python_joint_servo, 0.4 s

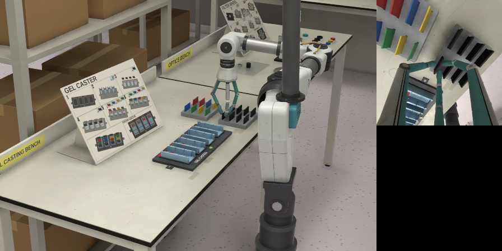R joints 91 108 -83 107 -88 94 11, 307 -552 942, 0 0 -100, -98 20 0, 19, tips 0 -16 200, 14 8 200, -14 8 199. Torso joints 312. Base. Camera -172 1802 1953, 24 -88 -41, -96 -27 1
arm.servo_j([1.590, 1.884, -1.440, 1.874, -1.535, 1.649, 0.189])
arm.gripper.move(0.019)
arm.move_thumb(0.000, -0.016, 0.200)
arm.move_index(0.014, 0.008, 0.200)
arm.move_middle(-0.014, 0.008, 0.199)
torso.move(0.312)
base.move(0.000, 0.000, 0.000)

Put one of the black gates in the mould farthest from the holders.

arm.servo_j([1.591, 1.884, -1.439, 1.875, -1.535, 1.649, 0.188])
arm.gripper.move(0.009)
arm.move_thumb(0.000, -0.010, 0.200)
arm.move_index(0.010, 0.005, 0.200)
arm.move_middle(-0.010, 0.006, 0.199)
